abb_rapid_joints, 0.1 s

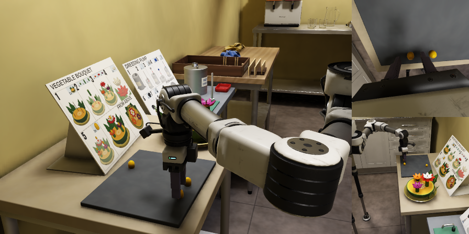R joints -86 93 86 126 84 91 125, 596 148 45, 0 -1 -100, 26 -97 1, 51. Torso joints 572. Base. Camera 255 797 494, 44 -83 -34, -89 -46 -2
MoveAbsJ [-86.3,93.2,85.7,126.3,84.3,91.0,124.9], vmax, fine, tool0;
g_MoveTo 51.5;
Set_torso [572.2];
Set_base [0.0,0.0,0.0];

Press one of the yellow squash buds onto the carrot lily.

MoveAbsJ [-86.3,92.4,87.3,126.5,85.9,90.2,124.9], vmax, fine, tool0;
g_MoveTo 36.2;
Set_base [0.0,0.1,0.0];
